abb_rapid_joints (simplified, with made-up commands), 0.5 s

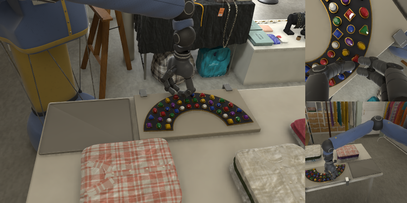R joints 107 1 -114 78 -70 21 -18, 824 155 25, 0 0 -100, -100 -9 0, 5, tips 0 -14 158, 15 14 160, -15 12 160. Torso joints 520. Base. Camera 1339 -530 725, -52 54 -66, 70 71 3
MoveAbsJ [106.6,0.8,-114.0,77.9,-70.2,21.0,-17.8], v10, fine, tool0;
g_MoveTo 4.8;
Set_thumb [0.0,-14.3,158.3];
Set_index [15.2,14.1,159.8];
Set_middle [-15.2,11.9,159.9];
Set_torso [520.1];
Set_base [0.0,0.0,0.0];

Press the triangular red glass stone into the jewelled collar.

MoveAbsJ [106.1,0.8,-114.1,77.9,-69.9,20.5,-17.7], v20, fine, tool0;
g_MoveTo 0.0;
Set_thumb [0.0,-12.8,158.5];
Set_index [15.2,9.1,160.0];
Set_middle [-15.2,6.9,159.9];
Set_base [0.0,-0.1,0.0];
